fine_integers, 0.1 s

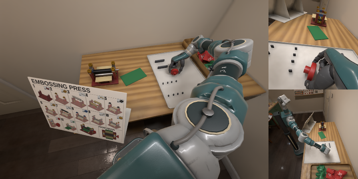R 332 -577 837, -30 29 -91, 69 72 0, 32, tips 15 13 124, 16 77 125, 6 44 65, -10 41 57, -21 40 52. Base. Head -36 58. Camera 107 -48 1380, 43 -31 -85, -59 -80 0
33183,-57652,83727,-10192,-25293,-2281,3239,1506,1309,12442,1575,7740,12540,608,4356,6476,-967,4076,5746,-2127,4016,5249,0,0,0,-6351,10084

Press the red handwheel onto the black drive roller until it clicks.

34141,-56413,85286,-10744,-25077,-2415,1793,1690,3665,12041,1785,5469,12043,607,4456,6346,-978,4114,5679,-2125,4112,5103,0,2,4,-6348,10083
